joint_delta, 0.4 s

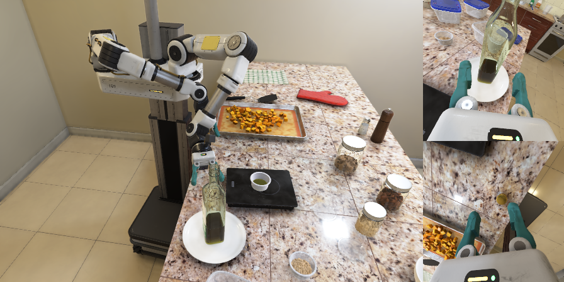R joints -34 81 61 85 89 -50 -101, 201 326 125, 7 28 -96, 67 -73 -16, 48. L joints 71 73 40 120 -12 -65 140, 492 394 167, 85 42 -31, 44 -90 0, 72. Torso joints 888. Camera 1094 560 753, -79 -20 -58, -25 97 0

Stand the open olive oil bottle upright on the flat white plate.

done
